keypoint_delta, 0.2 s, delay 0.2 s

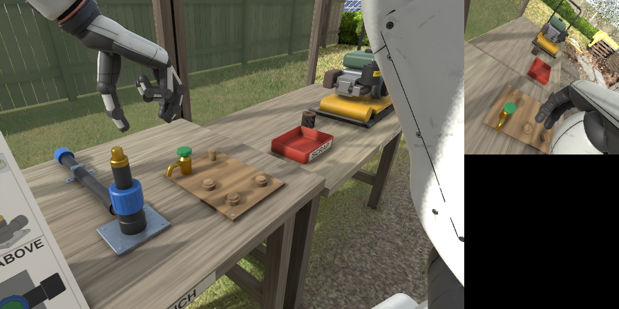R -177 204 537, 1 100 0, 78 -1 63, 68, tips 21 22 177, 34 111 178, 9 111 178, -14 57 94, -31 56 83. Base. Camera 427, 0 48 88, 100 0 0

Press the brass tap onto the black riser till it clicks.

R518528544527501475470500532t500500500i500500500m500501500r500499500l500499501 B500500500
